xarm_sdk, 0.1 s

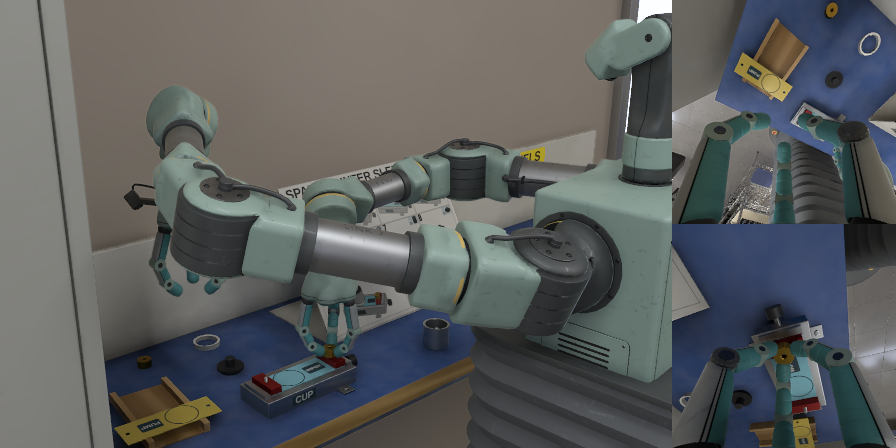R 453 155 58, 0 0 -100, -62 78 0, 18, tips 0 -17 146, 14 8 146, -15 8 146. L 513 372 220, 0 0 -100, 82 -57 0, 37, tips 0 26 146, 23 -13 146, -23 -13 147. Base. Camera -401 982 672, 67 -67 -32, -70 -71 -1
right.set_servo_cartesian([452.8, 155.1, 58.0, 179.9, 0.2, -141.7])
right.set_gripper_position(105)
right.move_thumb(0.0, -16.5, 145.6)
right.move_index(14.4, 8.0, 145.7)
right.move_middle(-15.3, 8.1, 145.8)
left.set_servo_cartesian([513.3, 372.0, 220.1, 180.0, -0.2, 55.2])
left.set_gripper_position(221)
left.move_thumb(0.0, 26.5, 146.5)
left.move_index(22.6, -13.2, 146.5)
left.move_middle(-23.4, -13.1, 146.8)
base.move(0.0, 0.0, 0.0)

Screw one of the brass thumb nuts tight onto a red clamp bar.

right.set_servo_cartesian([452.6, 154.7, 57.6, 179.9, 0.1, -182.7])
right.set_gripper_position(16)
right.move_thumb(0.0, -4.1, 139.6)
right.move_index(-3.6, -0.2, 135.7)
right.move_middle(1.1, -1.4, 136.7)
left.set_servo_cartesian([513.2, 371.8, 220.2, 180.0, -0.2, 55.2])
left.set_gripper_position(224)
left.move_thumb(0.0, 26.6, 146.4)
left.move_index(22.9, -13.4, 146.6)
left.move_middle(-23.4, -13.0, 146.9)
base.move(0.0, -0.1, 0.0)
